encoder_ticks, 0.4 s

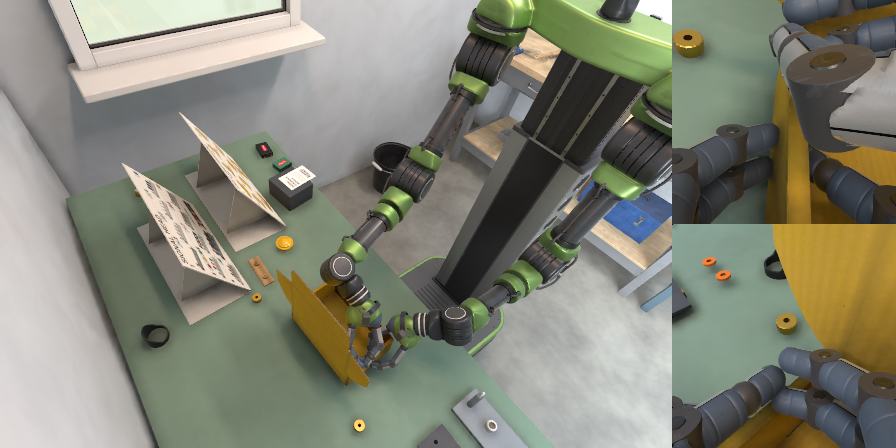R joints -16 38 46 65 -82 20, 703 138 896, 48 68 -55, 82 -57 1, 0, tips 0 -8 144, 12 6 145, -12 -1 139. L joints -1 3 91 57 -52 56, 658 135 845, 79 -4 -61, 4 -99 12, 6, tips 0 12 144, 12 -11 145, -12 -12 145. Torso joints 620. Base. Camera 1017 339 1829, -42 -49 -76, -81 58 8
1864,2483,2571,2788,1111,2271,0,0,-8,144,12,6,145,-12,-1,139,2038,2080,3078,2697,1458,2689,6,0,12,144,12,-11,145,-12,-12,145,620,0,0,2048

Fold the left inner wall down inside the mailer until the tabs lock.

1861,2493,2515,2789,1124,2248,0,0,-8,144,12,5,145,-12,7,146,2039,2082,3078,2697,1456,2692,27,0,23,144,12,-23,145,-12,-24,145,619,0,0,2048
